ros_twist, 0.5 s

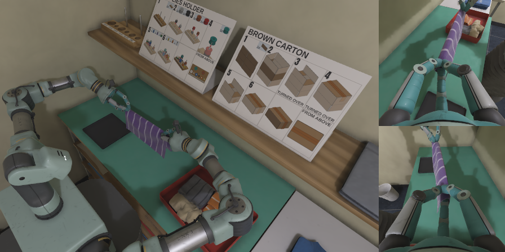R 520 111 241, 3 91 -41, 86 -24 -45, 0, tips 0 -5 147, 6 2 147, -3 9 147. L 498 367 242, 36 -79 -50, -68 -59 44, 0, tips 0 5 148, 6 -3 148, -8 -6 148. Base. Camera 47 -437 1043, 53 46 -71, 70 -71 6

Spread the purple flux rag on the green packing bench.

right_twist: {linear: {x: 0.043, y: 0.007, z: -0.095}, angular: {x: 0.00, y: 0.00, z: 0.00}}
right_gripper: {position: 0.041}
right_thumb: {thumb_x: 0.000, thumb_y: 0.000, thumb_z: 0.000}
right_index: {index_x: 0.000, index_y: 0.000, index_z: 0.000}
right_middle: {middle_x: 0.000, middle_y: 0.000, middle_z: 0.000}
left_twist: {linear: {x: 0.043, y: 0.007, z: -0.095}, angular: {x: 0.00, y: 0.00, z: 0.00}}
left_gripper: {position: 0.043}
left_thumb: {thumb_x: 0.000, thumb_y: 0.000, thumb_z: 0.000}
left_index: {index_x: 0.000, index_y: 0.000, index_z: 0.000}
left_middle: {middle_x: 0.000, middle_y: 0.000, middle_z: 0.000}
cmd_vel: {linear: {x: 0.000, y: 0.000}, angular: {z: 0.000}}
